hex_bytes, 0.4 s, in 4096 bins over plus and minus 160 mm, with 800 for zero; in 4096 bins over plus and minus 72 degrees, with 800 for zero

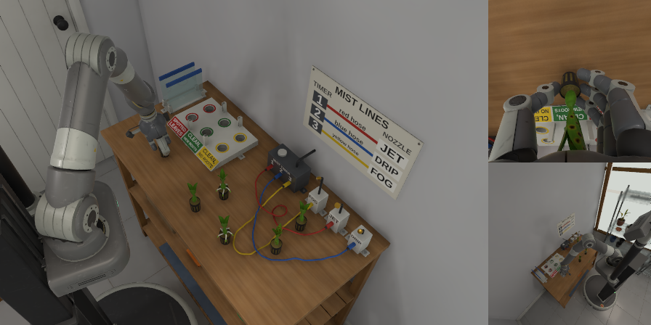R -316 1202 1087, 12 99 5, -47 1 88, 33, tips 0 -28 175, 30 21 177, 0 28 179, -30 21 177. Camera 1258, 0 77 64, 100 0 0

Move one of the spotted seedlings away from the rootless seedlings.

80D808852800800800E088007F0803800800800800816807800800800
